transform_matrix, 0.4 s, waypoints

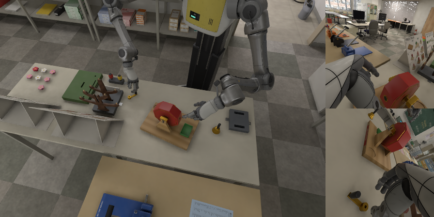R 561 -224 93, 32 -10 -94, 30 95 0, 38, tips 14 24 134, 26 78 135, 7 78 135, -11 43 71. L 570 226 245, -5 -66 -75, -100 5 2, 57, tips 10 -1 134, 16 -101 136, 7 -47 80, -11 -44 71. Camera 1058 411 1039, -44 -32 -84, -60 80 0
right matrix: -0.897 0.300 0.324 0.561 0.282 0.954 -0.105 -0.224 -0.341 -0.003 -0.940 0.093; gripper: 0.038; thumb: 0.014 0.024 0.134; index: 0.026 0.078 0.135; middle: 0.007 0.078 0.135; ring: -0.011 0.043 0.071
left matrix: -0.027 -0.998 -0.050 0.570 -0.751 0.054 -0.658 0.226 0.660 0.020 -0.751 0.245; gripper: 0.057; thumb: 0.010 -0.001 0.134; index: 0.016 -0.101 0.136; middle: 0.007 -0.047 0.080; ring: -0.011 -0.044 0.071

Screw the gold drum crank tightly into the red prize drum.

right matrix: -0.897 0.300 0.324 0.561 0.282 0.954 -0.103 -0.224 -0.340 -0.001 -0.940 0.092; middle: 0.006 0.078 0.135
left matrix: 0.112 -0.985 0.130 0.582 -0.578 -0.172 -0.798 0.220 0.808 0.014 -0.589 0.205; index: 0.016 -0.102 0.136
